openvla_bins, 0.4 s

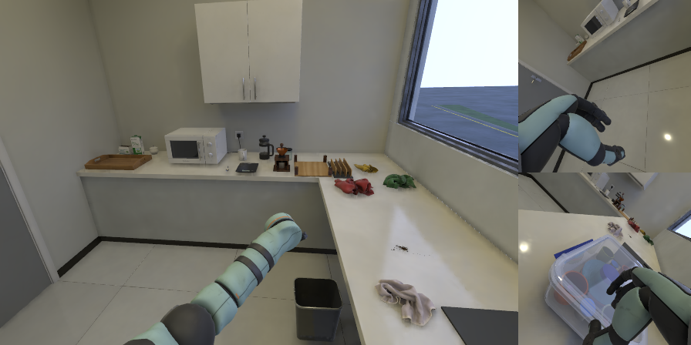R 561 599 202, -6 90 42, 6 -42 91, 28, tips 13 11 91, 13 67 91, 5 36 62. L 8 275 733, 2 92 39, 65 28 -71, 34, tips 13 -16 105, 18 -63 106, 3 -62 105. Base. Camera 1482, -2 -93 -37

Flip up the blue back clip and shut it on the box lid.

127 128 128 128 128 128 84 128 128 128 128 128 128 128 128 128 128 128 128 128 128 128 109 128 128 128 128 128 128 128 128 128 128 128 128
